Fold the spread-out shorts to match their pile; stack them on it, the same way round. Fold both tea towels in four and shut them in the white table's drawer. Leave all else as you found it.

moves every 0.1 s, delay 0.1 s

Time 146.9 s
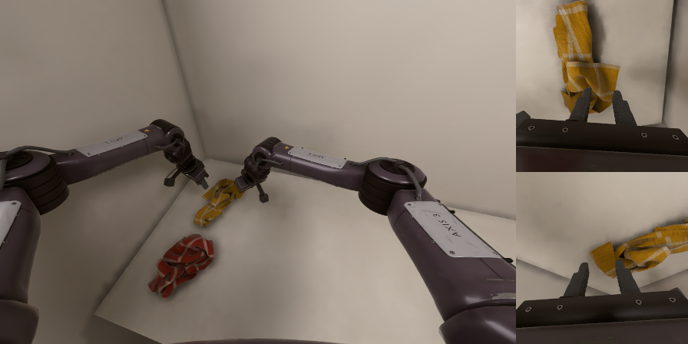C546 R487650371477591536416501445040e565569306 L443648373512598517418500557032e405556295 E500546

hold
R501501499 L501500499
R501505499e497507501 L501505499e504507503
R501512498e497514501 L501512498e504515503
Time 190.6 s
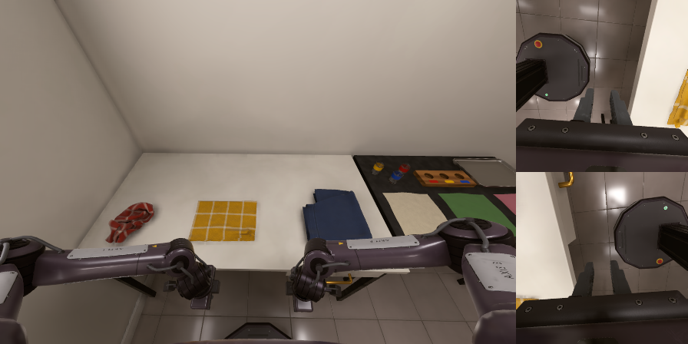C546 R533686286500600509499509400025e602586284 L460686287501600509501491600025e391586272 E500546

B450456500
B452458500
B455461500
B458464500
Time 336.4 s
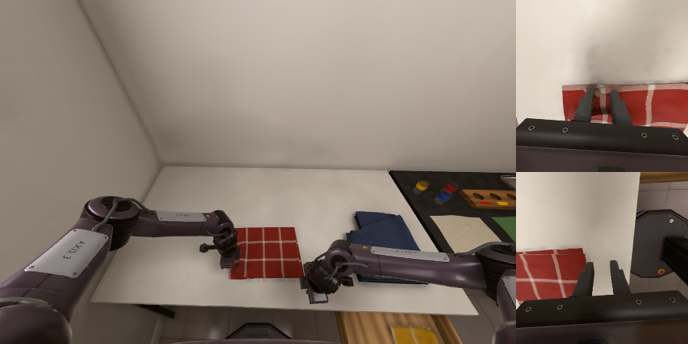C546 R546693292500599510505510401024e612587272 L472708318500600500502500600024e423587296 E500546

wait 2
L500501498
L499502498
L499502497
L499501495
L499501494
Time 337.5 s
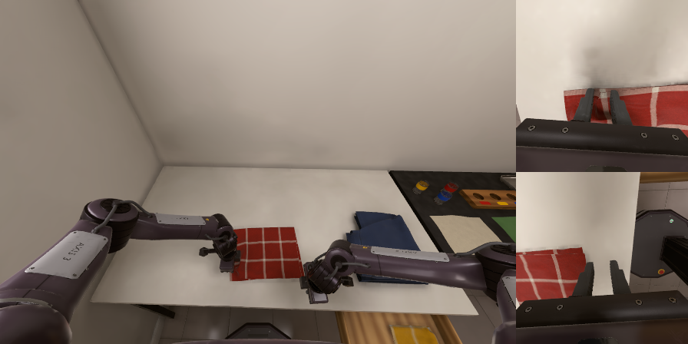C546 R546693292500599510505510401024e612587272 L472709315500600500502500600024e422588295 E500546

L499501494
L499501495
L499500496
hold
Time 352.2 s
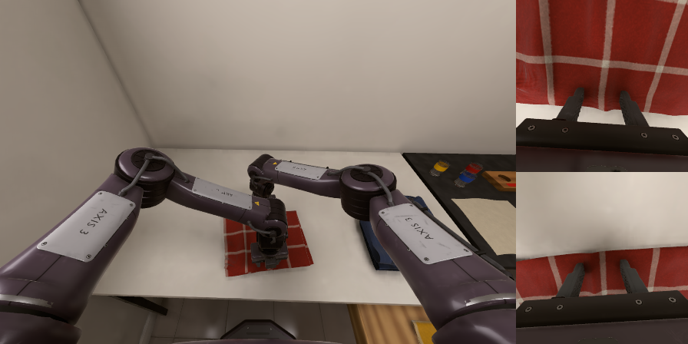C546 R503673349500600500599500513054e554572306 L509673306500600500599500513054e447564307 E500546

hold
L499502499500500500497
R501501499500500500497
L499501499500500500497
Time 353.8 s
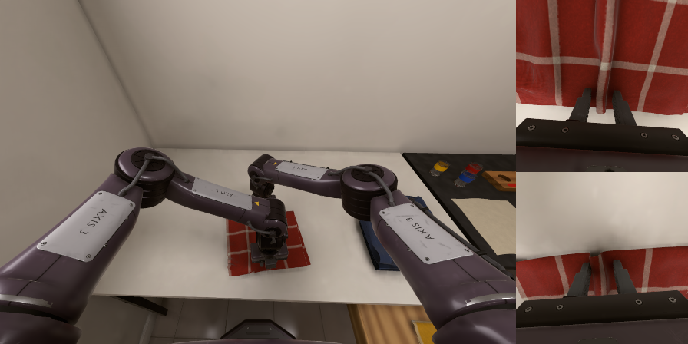C546 R503673349500600501599500513034e555572306 L509673306500600500599500512032e447564307 E500546

R500501498500500500497
L500502499500499500497
R501501498500500500497
L500501498500500500497
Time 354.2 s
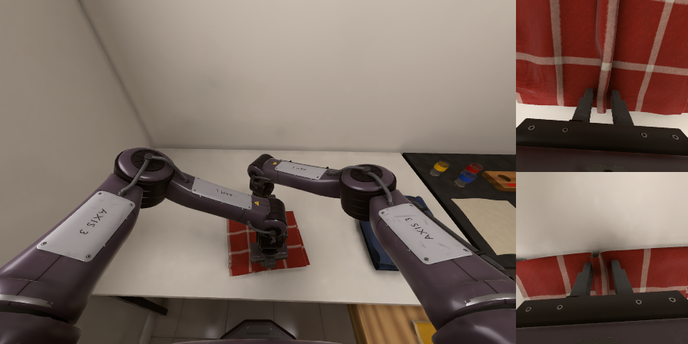C546 R503673350500600500599500513028e554572306 L509673306500600500599500513027e447564307 E500546

R501501498500500500497
L499502499500500500497
R500501498500500500497
L499501499500500500497
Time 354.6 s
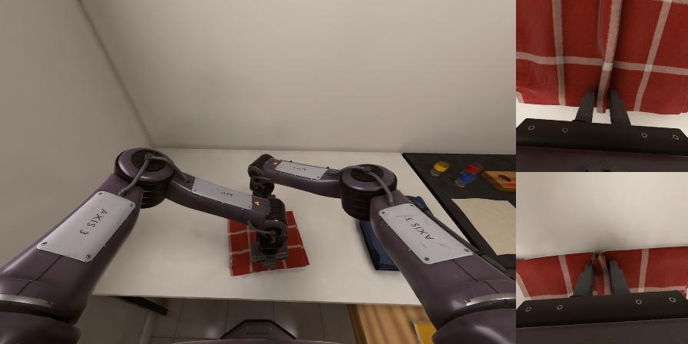C546 R503673349500600500599500513023e554572306 L509673306500600500599500513021e447564307 E500546

R500501499500500500497
L499502499500500500497
R501501498500500500497
L499501499501500500497
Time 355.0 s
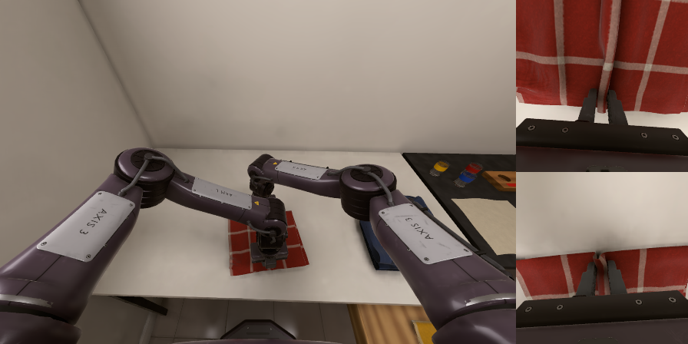C546 R503673350500600500599500513017e554572306 L509673306500600500599500513016e447564307 E500546

R501501499500500500497
L500502499500500500497
R501501498500500499497
hold
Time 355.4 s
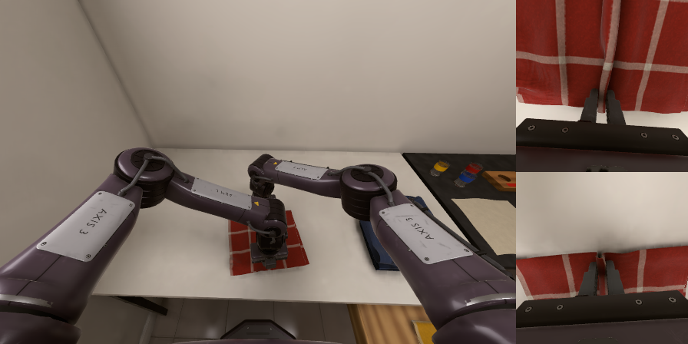C546 R503673350499600500599501513013e554572306 L509673306501600500599499512012e447564307 E500546

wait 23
R501501499500500500497 L499501498500500500497
hold
hold
hold
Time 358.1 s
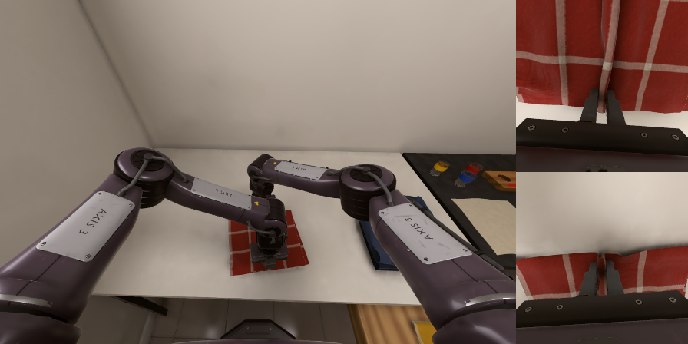C546 R503673349500600500599500514012e554572306 L509673306501600500599499512012e446564307 E500546

R501501499500501500497
L499501499500500500497
hold
hold
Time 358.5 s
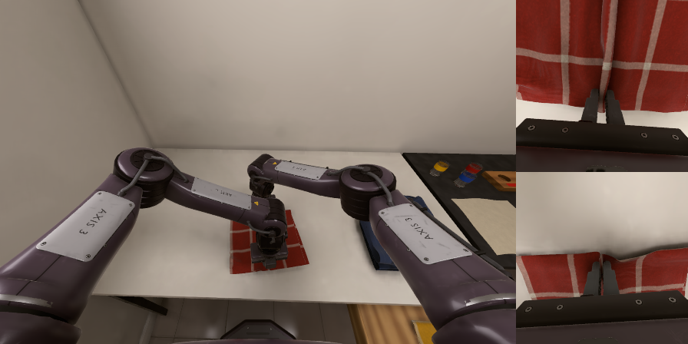C546 R503673349500600500599500513004e554572306 L509673306501600500599499512011e446564307 E500546

R501501499500500500497
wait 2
R501501499500500500506
R501499499500500500505 L499500499
R501497499 L499497499
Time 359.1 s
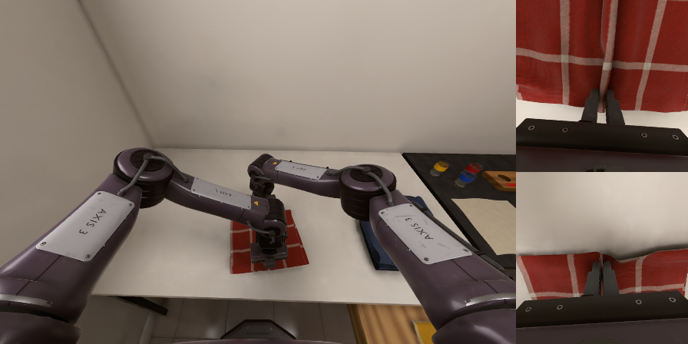C546 R503673350499600500599501513003e554572306 L509673306501600500599499512011e446564307 E500546

R501494499 L500494498500499501497
R500490498 L500491498
R500488498 L500489498
R500488499 L499488499
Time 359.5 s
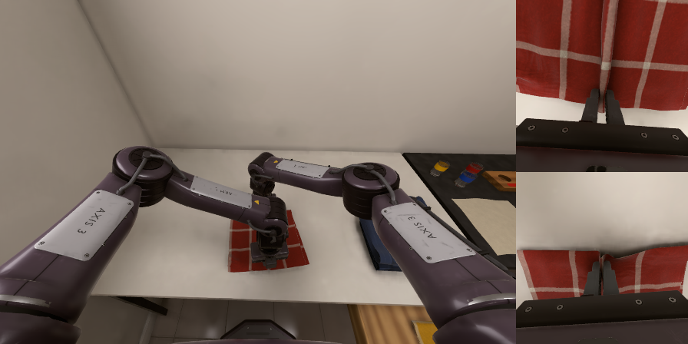C546 R503671349500600500599500513003e555571306 L509671305500600500599500513010e446563307 E500546

R500488499 L500488499
R500488498 L500489499
R500489499 L500489499
R500489499 L500488499
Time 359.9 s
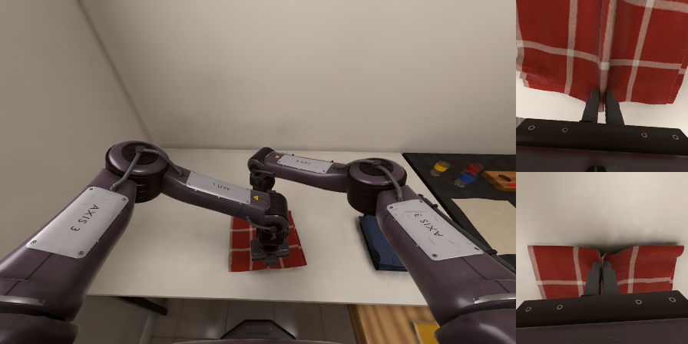C546 R503666349500600500599501513003e557568307 L509666305500600500599500513009e445560307 E500546

R500488499 L500488499
R500488499 L500489499
R500490498 L499491499
R500492498e499493501 L499492499
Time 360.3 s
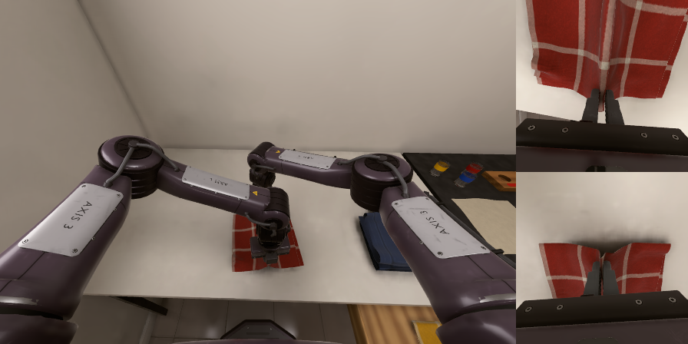C546 R503661349499600500599501513003e558566307 L509661305500600500599500513009e444557307 E500546

R500495499e495493502 L500495499e500495501
hold
hold
hold
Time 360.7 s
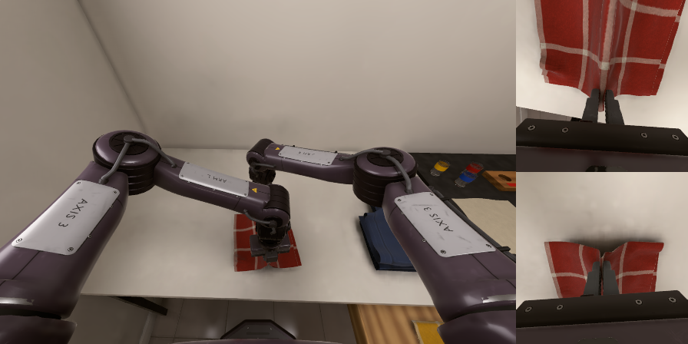C546 R503659349500600500599500513003e558563308 L509659305500600500599500513009e444555307 E500546

L500499499
R500496498 L500496499
R500491499 L500491499
R501484499e499487502 L500485499
R501479498e500481502 L500480499
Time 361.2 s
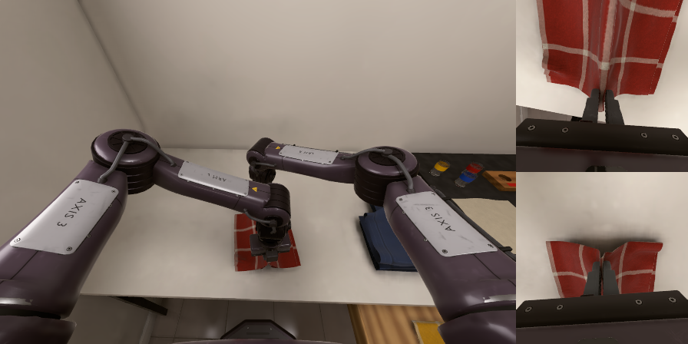C546 R503657349499600500599501513003e559562308 L509657305500600500599500513009e444554307 E500546

R500476499e498477502 L499477499
R500477499e497477501 L500477498
R500479499e497479500 L499479499
R500481499e497484500 L500481499e497486499
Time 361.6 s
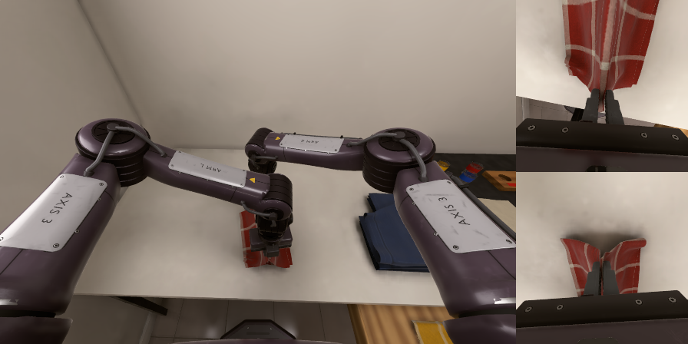C546 R503648349500600500599500513003e560552309 L509648305500600500599500513009e442549307 E500546

R500483498 L500483499e498483499
R501485498 L500485499e500482498
R500486498500501500500 L500487498500501500500e500486498
R499488497500502500500 L499489496500503500500e499490498
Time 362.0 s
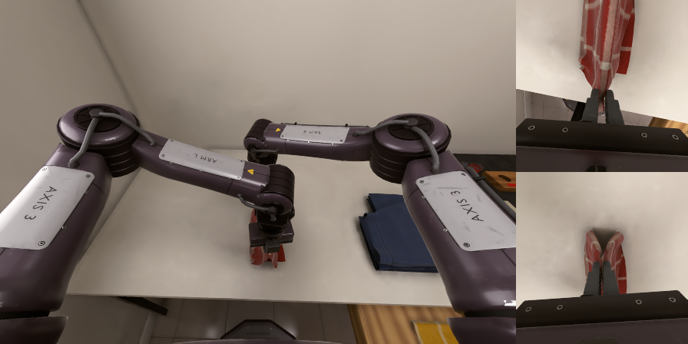C546 R503641349500600500599500513003e560546308 L509640305500600500599500513009e442542307 E500546

R498489495500503500500e497489499 L496490494500503500500e495493499
R498491490500504499500e497489499 L493491491500503500500
R496491487500504500500e501492499 L491491487500504500500
R495492483500504500500e502495499 L489492483500504500500
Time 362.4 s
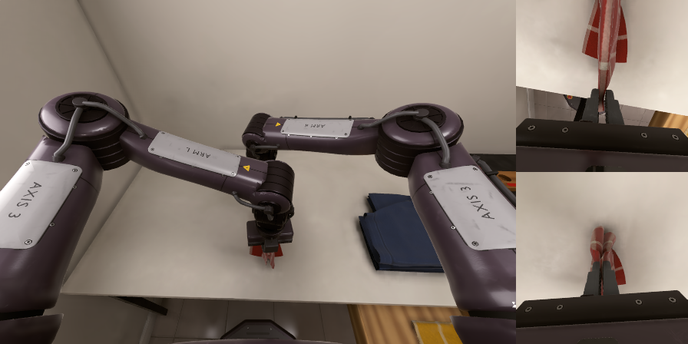C546 R503636347500600500600500509003e561542308 L507636303500600500600500509009e439538306 E500546

R495492481500504500500e501490498 L488493481500504500500
R495494479500504500500e501490498 L486494479500504500500
R495496481500503500500 L487496481500504500500
R496497485500503500500 L490498485500503500500e493494498
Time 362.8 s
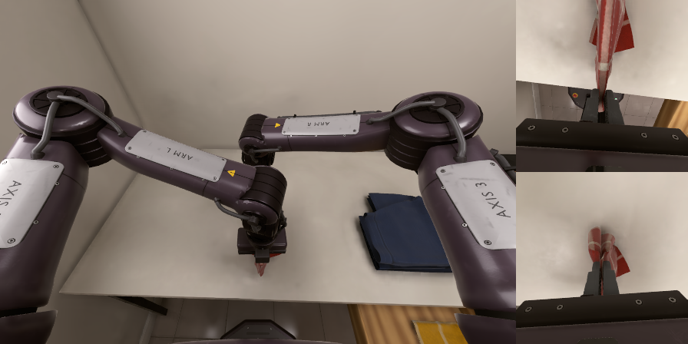C546 R501633339500600500600500503003e562538307 L502633295500600500600500503009e435536305 E500546

R498499490 L494499490e497493498
Le499496499
hold
R500499499
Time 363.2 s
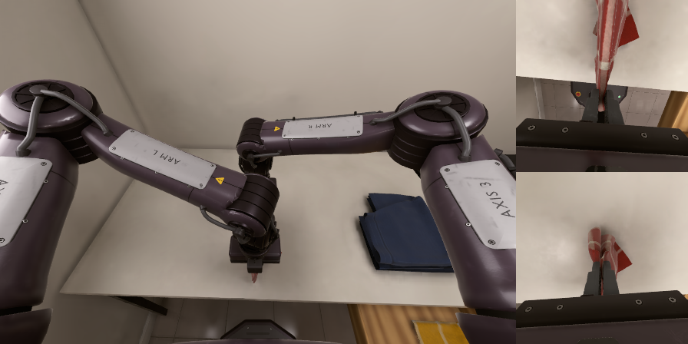C546 R500632336500600500600500500003e563538307 L499632291501600500600499500009e433534304 E500546

hold
hold
hold
hold
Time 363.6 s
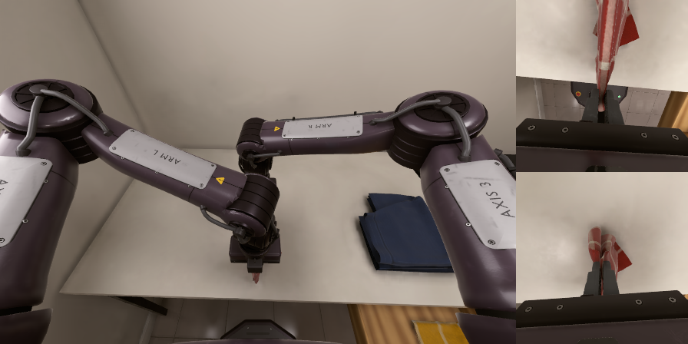C546 R499632335500600500600500500003e563538307 L499632291501600500600499500009e433534304 E500546

hold
hold
hold
hold
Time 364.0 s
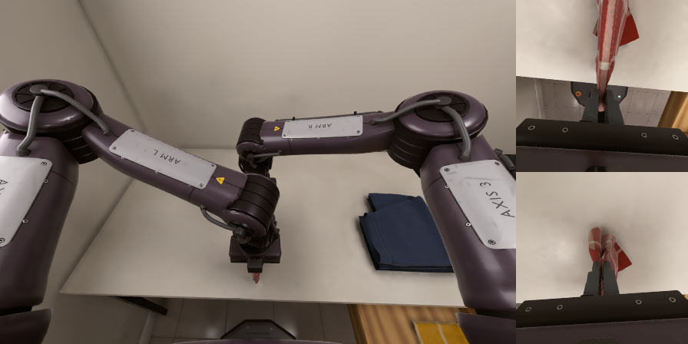C546 R499632335500600500600500500003e563538307 L499632291501600500600499500009e433534304 E500546

hold
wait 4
R500497499 L499497499
R500492499e499494500 L499492499e499493500
R500485498e499486500 L500486498e500486500
